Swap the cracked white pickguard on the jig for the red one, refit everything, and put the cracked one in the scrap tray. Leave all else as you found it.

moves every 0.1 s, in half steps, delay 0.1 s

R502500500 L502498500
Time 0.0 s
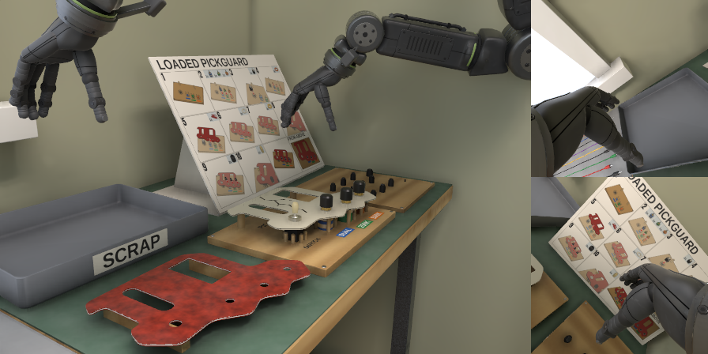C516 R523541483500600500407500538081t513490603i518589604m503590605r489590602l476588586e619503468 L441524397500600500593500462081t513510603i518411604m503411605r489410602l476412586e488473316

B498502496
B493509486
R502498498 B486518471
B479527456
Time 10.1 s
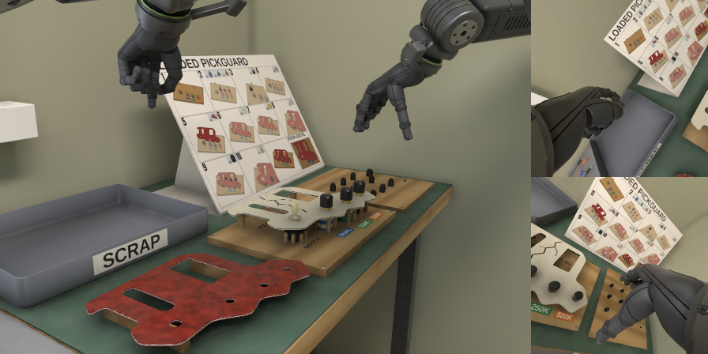C516 R551537450500600500433500575081t513490603i518589604m503590605r489590602l476588586e641481447 L466524409500600500560500420000t528432579i524407602m505467556r492469552l481469548e461488317

Ri501500500m501500500r500479500l501492504
Ri502500500r501454487l503466504
Rm502500500r502451465l506448486
Rr502468455l505457464
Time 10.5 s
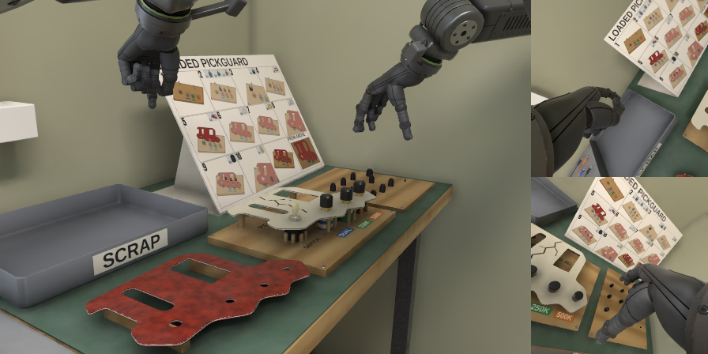C516 R551537450500600500433500575081t513490603i519589604m504590605r490565601l477575591e641481447 L466524409500600500560500420000t528434580i524408602m505467554r492468550l481468546e461488317

Rr501490470l503480464
Rr500499487
Rr500500496
R500500496t500503501i500494501m500497500l500501496 L504500498500502500500
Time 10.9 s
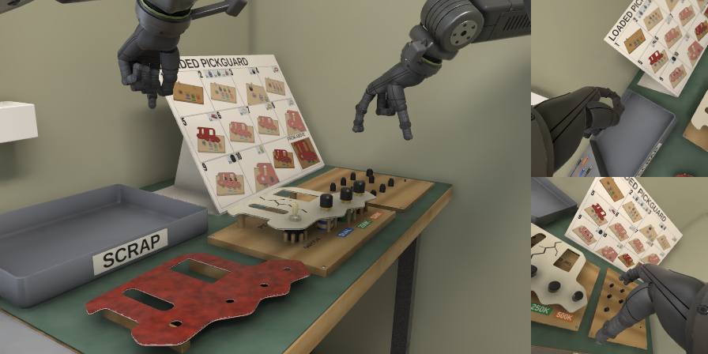C516 R551537450500600500433500575081t513489603i520589604m505590605r491534559l482532556e641481447 L466524409500600500560500420000t528434580i524408602m505467554r492468550l481468546e461488317

R497500494500498500500t500509501i500488501m500491500 L520500504500510502500e497492508
R491500489500496500500t500511501i500486501m500488500 L539500510500518502500e494484516
R484502484t500512500i500488500m500488500 L558498518500528504500e493474527
R476506479500494500500t500511500i500489500m500488500 L578500524500534504500e496480536
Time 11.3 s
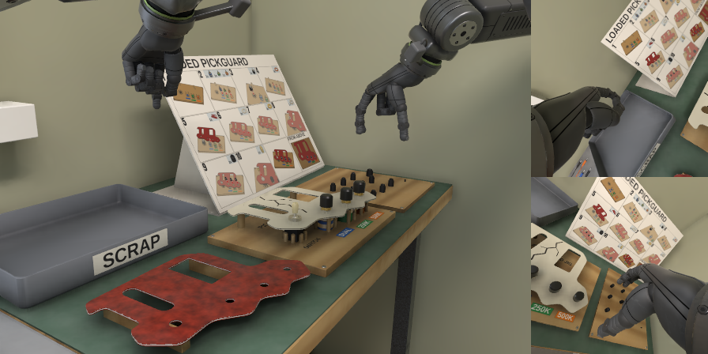C516 R551538449500600500433500574069t513498605i520577606m505581605r492534556l482533551e640481447 L468524410500600500557500418000t528434580i524408602m505467554r492468550l481468546e460487318

R471518473500494500500t500512500i500489500m500488500 L599504532499540506500e503490551
R465532468500494500500t500512500i500496500m500488500 L617510538499544506500e507492565
R467550470500494500500t500505500i500495500m500495500 L626516541499546506500e512500574
R470564475502494500500t500503500m500496500 L632524542499546506500e520510578
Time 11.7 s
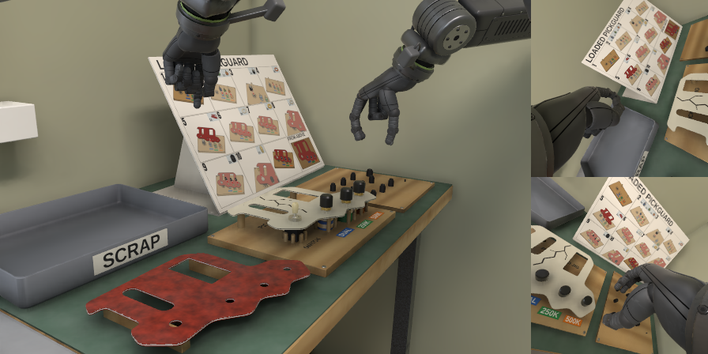C516 R547539446500600500431500572044t513510605i520565606m505568605r492534556l482533550e636484448 L479524414497600500542501409000t528434580i524408602m505467554r492468550l481468546e460484324

R482572480502492500500t500500499i500498500m500499500 L633534540499546506500e528522579
R489570487t501513498i500494499m500493498r500500498l500500499 L629546540499546506500e536530578
R497560492500494500500t500502500i500499500m500499500r500500499 L623560539499546506500e541536573
R499548494t500508499i500496499m500496499 L613574536499546506500
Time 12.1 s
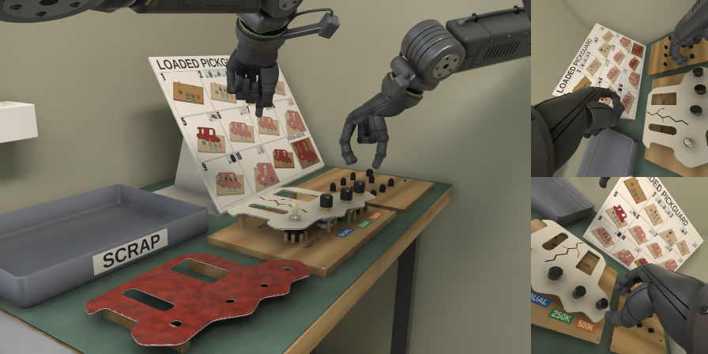C516 R542550443500600500428500569032t513517604i520561605m505562605r492534555l482533550e631490447 L501529422493600500516501401000t528434580i524408602m505467554r492468550l481468546e464486337

R500536496500496500500t499496501i500503500m500502501r500500501l501500500 L597588530501546506500
R500526498 L582598523501546506500e545554535
R500518498 L559598514501546506500
R500512498i500501500 L539592508499542506500
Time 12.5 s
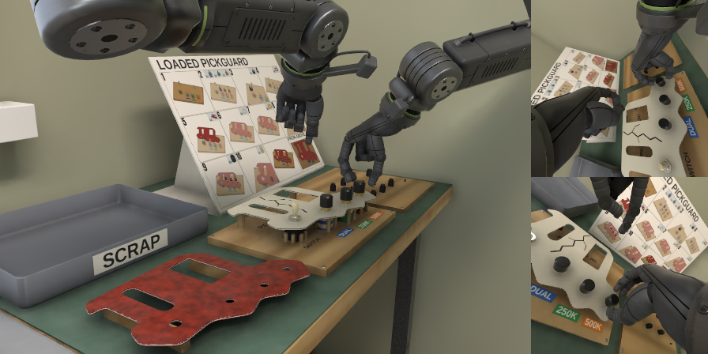C516 R542556442500600500427500568028t513520604i520560605m505560605r492534555l482533550e630492445 L516540427490599501495501400000t528434580i524408602m505467554r492468550l481468546e471493345

L522578504500538504500
L512566501500530504500
L506552501502520502500
L502542498
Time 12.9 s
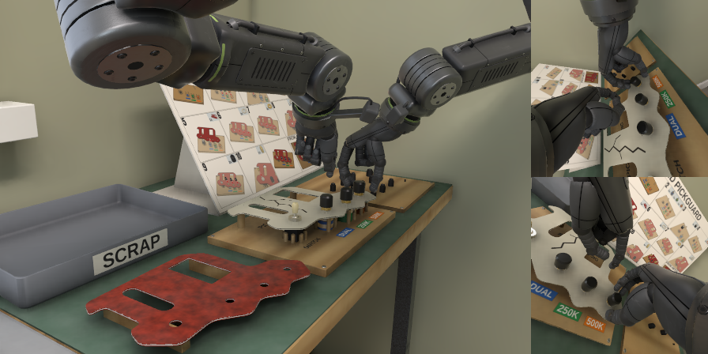C516 R542559442500600500426500568032t512517605i520562605m505562605r492534556l482533550e630493445 L522555429487599504471500404000t528434580i524408602m505467554r492468550l481468546e474498347

L500536496
L501534494500502500500
L499532494
L499530492
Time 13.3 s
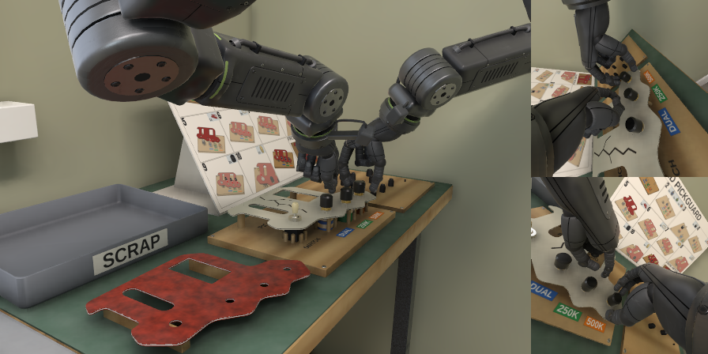C516 R542559442500600500426500568033t512517605i520562605m505562605r492534556l482533550e630493445 L523561429487599505466500406000t528434580i524408602m505467554r492468550l481468546e476500347

L497530492
L497534494
Li502503501
L498528498
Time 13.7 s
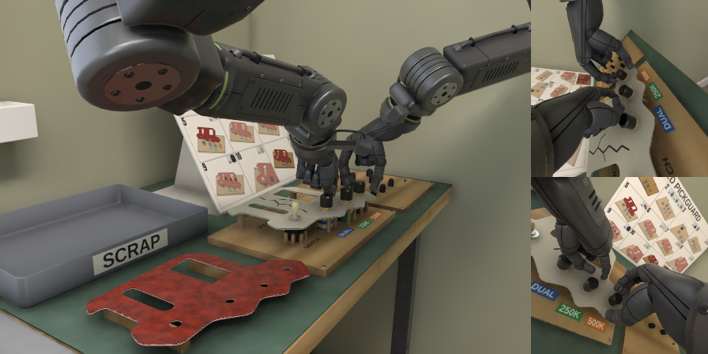C516 R542558442500600501426500568033t512517605i520562605m505562605r492534556l482533550e630493445 L523563428488599508466503406000t528433579i523402599m505467554r492468550l481468546e476502345

Lt500503502i502507503
Li503509505
Li503511506
Lt500504504i503512506
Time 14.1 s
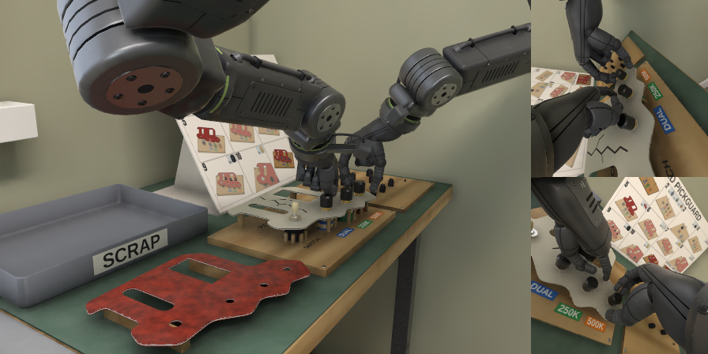C516 R542559442500600500426500568033t512517605i520562605m505562605r492534556l482533550e630493445 L523564428489599508466504406000t527432577i523398597m505467554r492468550l481468546e476502345

Lt500505505i503514506
Lt500505506i502516506
R500500502 Lt500506506i503517506
R500500504
Lt500505505i502520507
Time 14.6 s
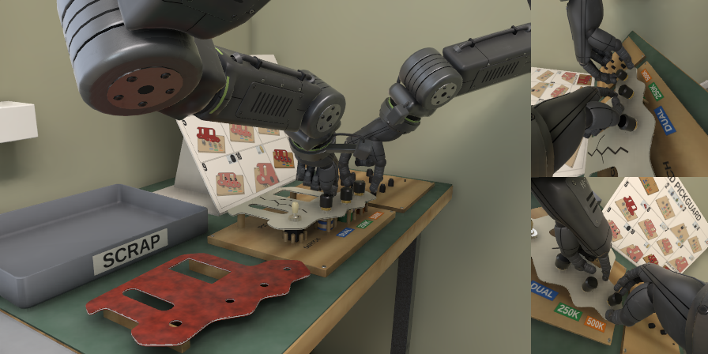C516 R542559442500600500426500568033t512517605i520562605m505562605r492534556l482533550e630493445 L523564429489599509466505406000t527434578i524400599m505467554r492468550l481468546e476503345

Li502521507
hold
Li502522507
Li502523507
Rt500501500m500499500 Li502524507
Rt500502500 Li502525507
R498502500t501510498i500496500m500496499r500500499 Li502526507
Rt500503500i500498500m500497500r501500500 Li502527507
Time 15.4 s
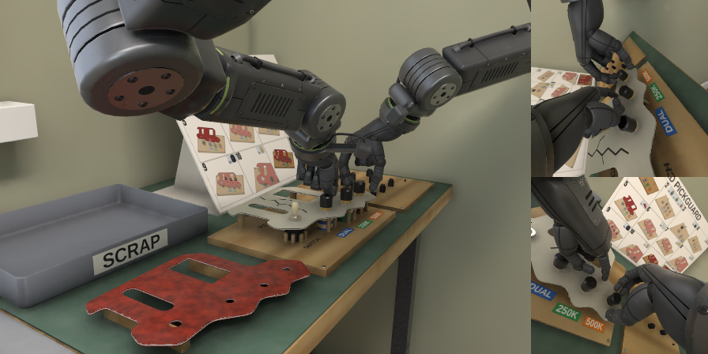C516 R542559443500600500426500568031t512517605i520562605m505561605r492534556l482533550e630493445 L523564429490599509466505406000t527435580i524401599m505467554r492468550l481468546e476503345

Rt500504500i500496500m500495500r500500501 Li502528507
R498502500i500496500m500496500r500500501 Li502529507
Rt500503500i500496500m500495500 Li501530507
Rt500503500i500496500m500495500 Lt500502502
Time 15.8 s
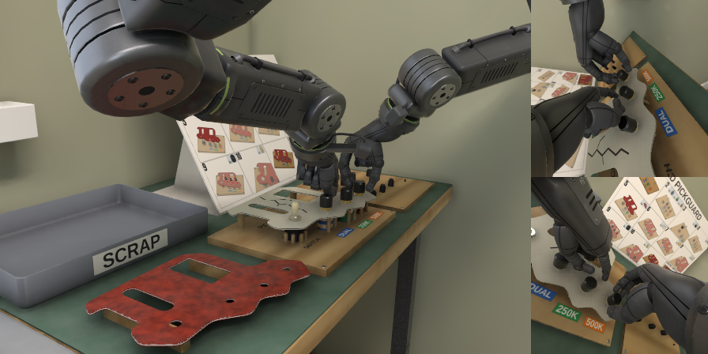C516 R542559443500600500426500568021t513523604i520558605m505556605r492534556l482533550e630493445 L523564429490599509466505406000t527436580i524402599m505467554r492468550l481468546e476503345

Rt500504500i500496500m500495500 Li502529507
Rt500504500i500496500m500501500 Li502530507
Rt500499500 Lt500501501
Rt501510496i499496498m500493497r500500498 Li501531507
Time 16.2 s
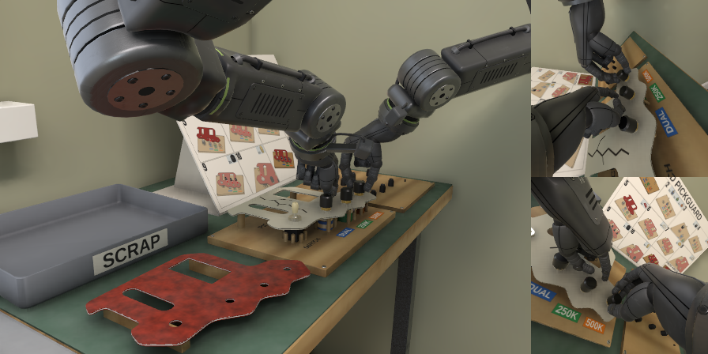C516 R542559443500600500426500568015t513526605i520554606m505554606r492534556l482533550e630493445 L523564429490599510466506406000t528436581i525402599m505467554r492468550l481468546e476503344

Rt502519493i499491497m499489496l500500498 Li501532507
R500498498t501513496i499494498m499492497r500500497 Lt500501500i501533507
R500494498t501514495i499493498m500492497l500500498
R498490498t501517494i499491497m500491497r500500498l500500498 Li500534506
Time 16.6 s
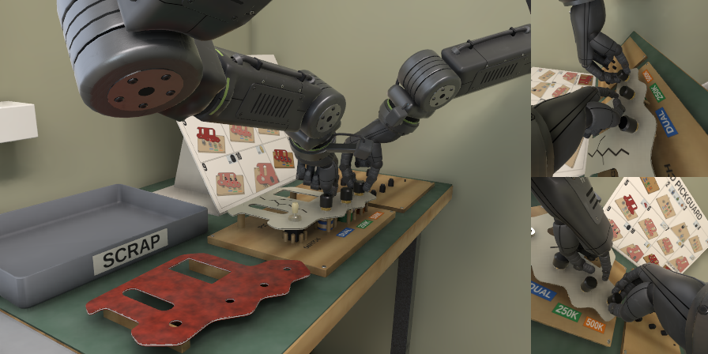C516 R542559443500600500426500568012t513527604i520553605m505552605r492534553l482533548e630493445 L523564429490599510467506406000t528436580i525402600m505467554r492468550l481468546e476503344

R498486498t501518493m500491496r500500498
R498484498t502521492i498489496m499489495r500500498l501500498 Lt499500500i500534506
R498482498t502524490i498488496m500488494r500500498 Li500535506
R498480500t503526488i497486495m500487493r500500498l500500498 Lt500499499
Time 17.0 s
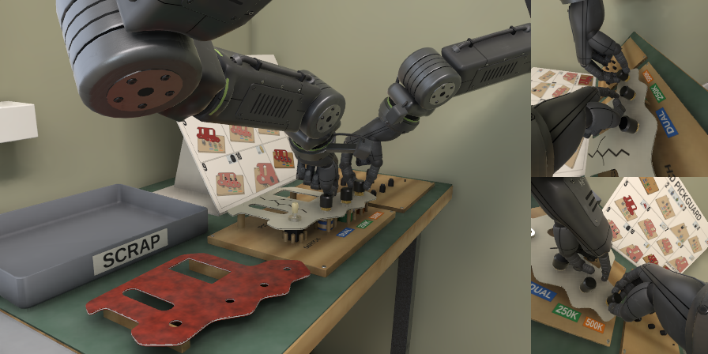C516 R542558443500600500426500568011t513528604i520552605m505551605r492534551l483533546e630493445 L523564429490599510466506406000t527436580i525403600m505467554r492468550l481468546e476503344

R500486500t502522491i498489496m500489495r500500498 Lt500498499
R500486500t502517493i498491497m499491496r500500498l500500498
R500486500r500501498l500501499
R500484500l500501499
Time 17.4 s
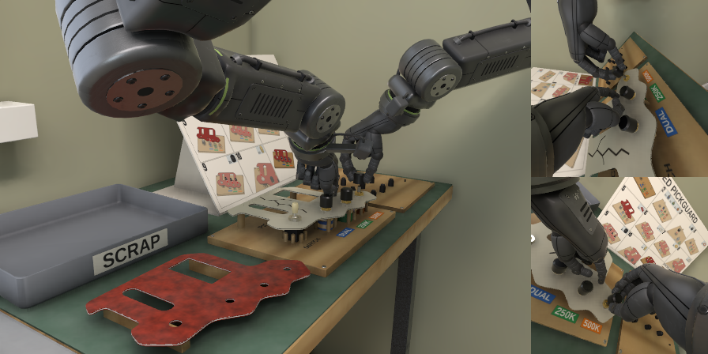C516 R542555443500600500426500568011t513528604i520553605m505551605r492533549l482533544e630492446 L523564429490599510466506406000t527434579i525403600m505467554r492468550l481468546e476503344

R500482500
R500486500
R500490500r499501499l500501499
hold
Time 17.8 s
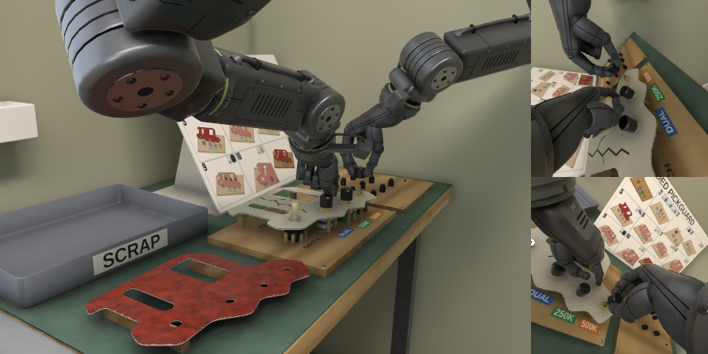C516 R542553443500600500426500568011t513528604i520553605m505551605r492534548l482534543e630491446 L523564429490599510466506406000t527434579i525403600m505467554r492468550l481468546e476503344

hold
hold
Li499534505
hold
hold
R498500498
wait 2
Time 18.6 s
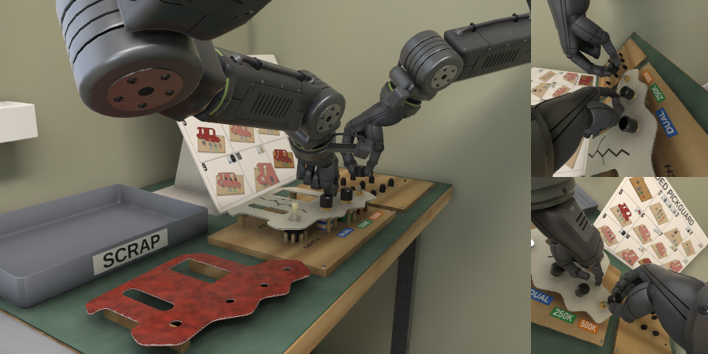C516 R542552443500600500426500568011t513528604i520553605m505551605r491535547l482535542e630491446 L523564429490599510466506406000t527434579i525404600m505467554r492468550l481468546e476503344

Li498533505
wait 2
R506498505t502516494i498492497m500492496r500501500
R511494509t502513496i499493498m500493497 L495524489
R522490518t501511497i499494498m500494498e524480502 L495512489
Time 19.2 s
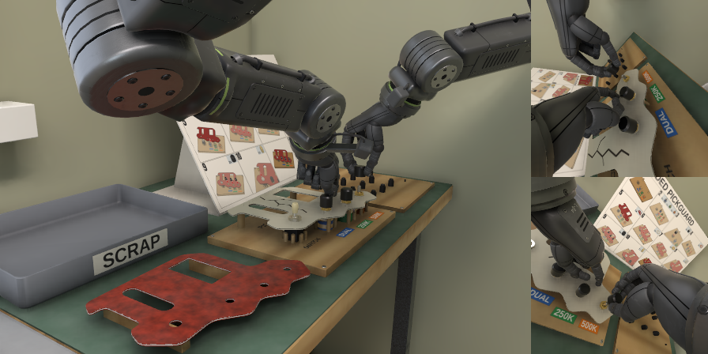C516 R542552443500600500426500568011t513528604i520553605m505551605r491535547l482535542e630491446 L523564429490599510466506406000t527434579i525404600m505467554r492468550l481468546e476503344

R533490528t501509497m500495498e536474502 L495496489
R550494539t501509497i499495498e552468499 L495482489
R565502549t501508498i499496499m501496499 L495474489i498532504
R576520558 L492476485i498523502
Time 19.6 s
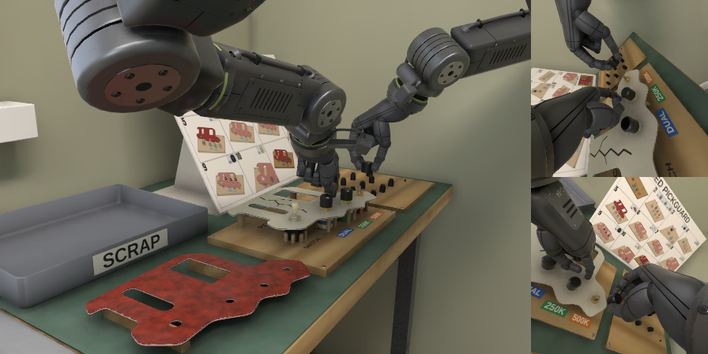C516 R545551446500600500426500568012t513527604i520553605m505551605r491536547l482535542e635488446 L523563429490599509466505406000t527434579i525411602m505467554r492468550l481468546e475502345

R578538562t500507498 L486478480i500511501
R569560553m500496498 L479482472t500499499i502489500
R554572540 L471490465i500480498
R534572524t501509498 L470500463i501482497e477486469
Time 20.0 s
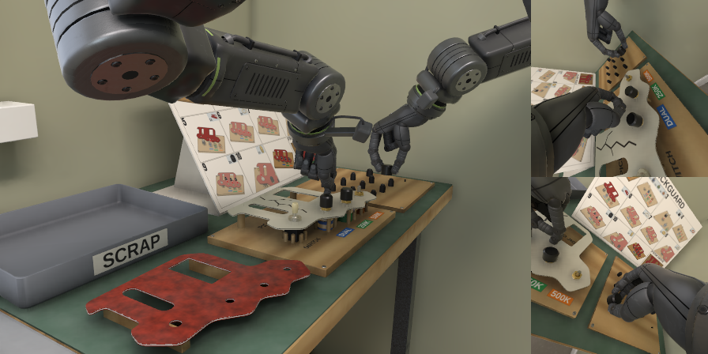C516 R557556456500600500426500568013t513527604i520553605m506552605r491536547l482535542e645484444 L521559426487599505466500406000t527436581i525429606m505467554r492468550l481468546e473499344

R519564510t501510497i499495499m499495498 L473508465i498488497
R508550503t501509497m500496498 L479512472i499494498
R504536500t501507498i499496499m500497499 L482516478i499496498
R502524498 L490520485
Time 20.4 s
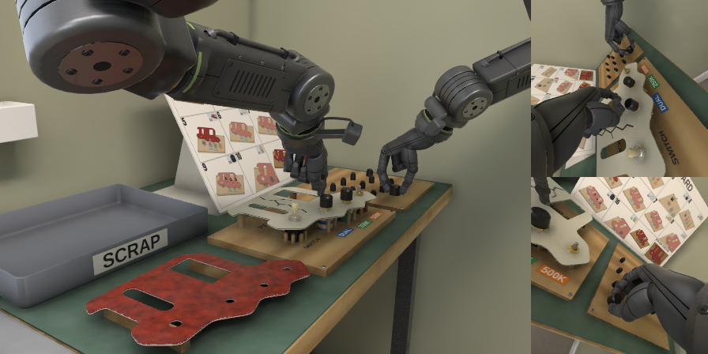C516 R562566459500600500426500568013t513527604i520553605m505552605r491536547l482535542e646488442 L517559421487599505466500406000t527435580i524410603m505467554r492468550l481468546e470498339

R500514498t500505499i499497499 L493524489
Rt500502500i500499500m500499500 L497526492
Rt500499500i500501500m500501500 L499528492
Ri500502500 L499530492
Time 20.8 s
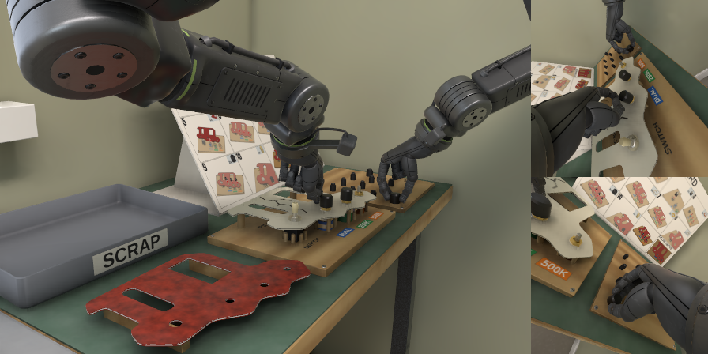C516 R562569459500600500426500568014t513526604i520553605m505552605r491536547l482535542e646489442 L515562419487599505466500406000t527435580i524407601m505467554r492468550l481468546e470499337

Rt500499500i500502500m500502500 L499534494
Rt500498500i500503500m500503500 L498532496i501502501
Rt500494500i500505500m500507500r500499501l500499501
Ri500505500l501498502 Li502508504
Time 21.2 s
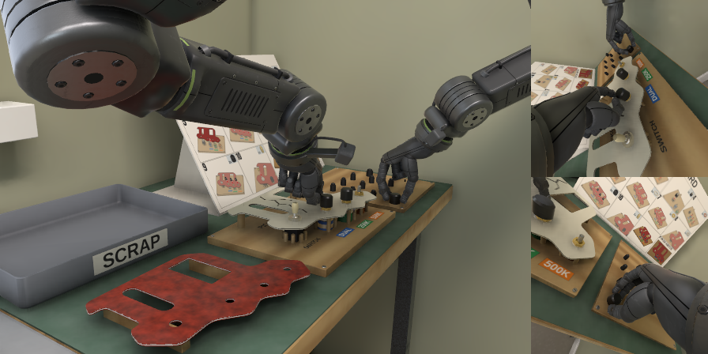C516 R562569459500600501426500568018t513525604i520556605m505554605r491536547l482535542e645489442 L515564418489599508466504406000t527434579i523399598m505467554r492468550l481468546e470500335

Rr500499505l500499503 Li502511506
Rt500498500r500499504l501498504 Li502513506
Rl500499505 Li502514507
Rt500499500r500499503 Li502515507
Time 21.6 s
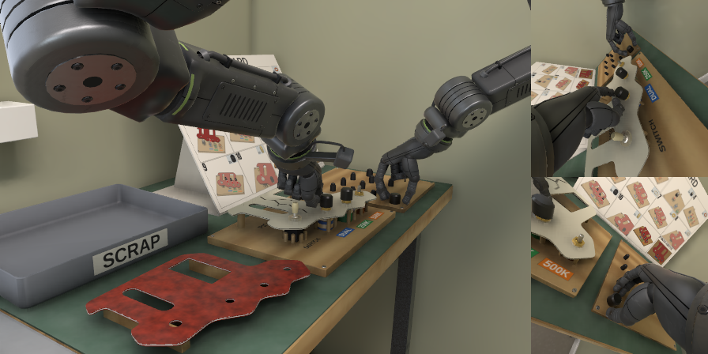C516 R562569459500600500426500568028t513519604i520561605m505560605r492534551l482533546e645489442 L515565418489599509466505406000t527434579i524397597m505467554r492468550l481468546e470501334

Li502516507
R502502502l501500501 Li502517507
Rr500500502 Li502518507
Li502519507
R502500502l500500501 Li502520508
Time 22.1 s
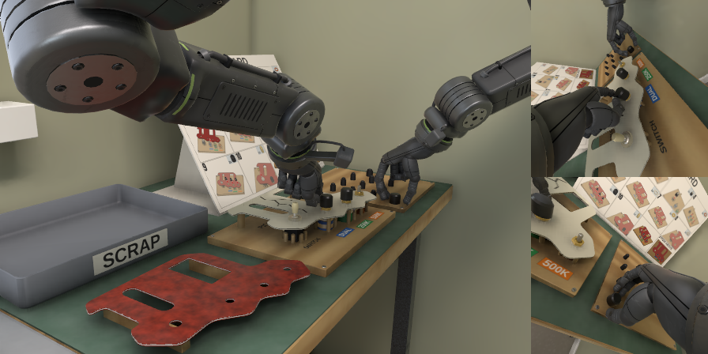C516 R562569459500600500426500568029t512519604i520561605m505560605r492533554l482533549e645489442 L515564419489599510466505406000t527434579i524398598m505467554r492468550l481468546e470501334

Li502521508
Li502522508
Li501524508
Li501526508
R500496500t500498500i500501500m500502500 Li501527508
R500488500 Li501528507
R500472500i500501500 Li501529507
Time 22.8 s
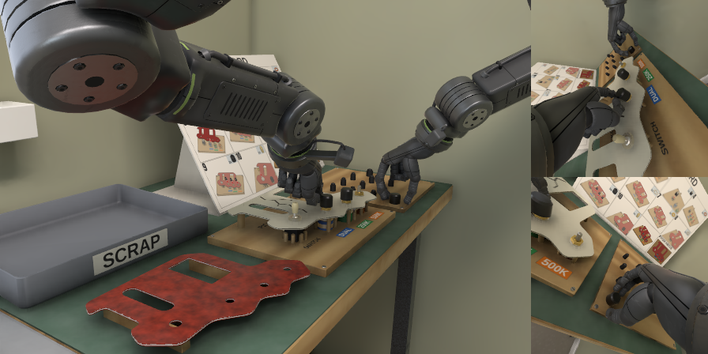C516 R562569459500600500426500568029t512518604i520561605m505560605r492533555l482533550e646489442 L515564419490599510466506406000t527435580i524400599m505467554r492468550l481468546e470501335

R498456500e509474507 Li500529507
R489440491e507470509 Li500529507
R476426477e499470512 Li500530506
R454422455 Li500531506
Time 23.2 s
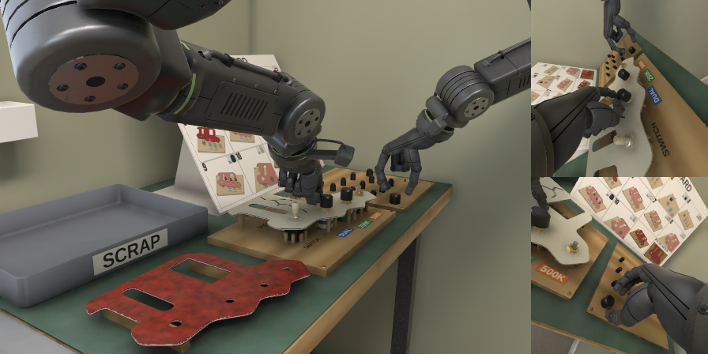C516 R562564459500600500427500568033t512517604i520562605m505562605r492533555l482533550e647486443 L515564419490599510466506406000t527435580i525402599m505467554r492468550l481468546e470501335

R433426433 Lt501499499
R416442415 Li500532506
R405460406
R403480403e398540512 Li499532506
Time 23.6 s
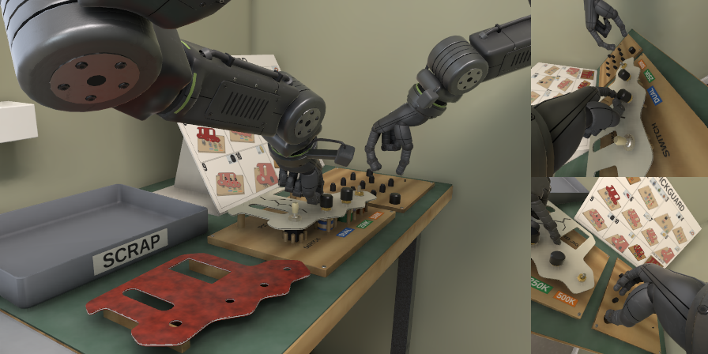C516 R554553451500600500427500568033t512517604i520562605m505562605r492533555l482533550e642485445 L515564420490599510466506406000t527435580i525403600m505467554r492468550l481468546e470501335

R407498408e393544505 Lt500499498i499533506
R422514421e406542498 Li498533506
R442530442
R464538464
